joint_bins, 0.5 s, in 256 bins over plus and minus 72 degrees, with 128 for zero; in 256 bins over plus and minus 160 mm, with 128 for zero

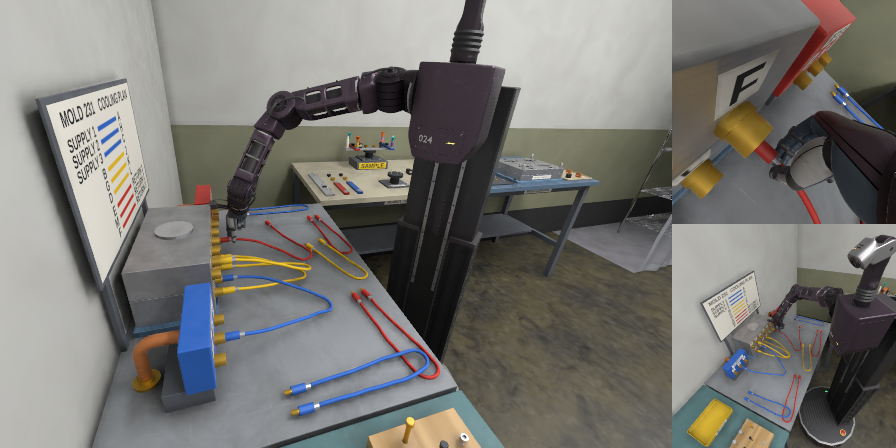R joints 63 67 -121 68 -109 47 -36, 328 -538 47, 17 14 -97, -48 -85 -21, 5, tips 11 29 105, 19 48 104, 7 45 106, -8 35 48, -18 35 43. Torso joints 839. Base. Camera 909 235 572, -75 -49 -44, -57 82 7

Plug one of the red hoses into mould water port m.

128 130 128 133 126 129 131 0 127 110 135 129 138 130 129 141 132 128 128 131 128 128 130 128 128 128 128
